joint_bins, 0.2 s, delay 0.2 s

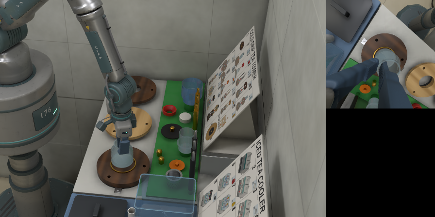R joints 8 41 116 0 23 -45, 506 -66 113, -1 0 -100, -60 80 1, 7. Torso joints 238. Base. Camera 1070 -1076 1213, -30 72 -63, 92 40 2

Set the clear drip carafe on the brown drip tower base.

128 129 127 129 129 126 12 128 128 128 128
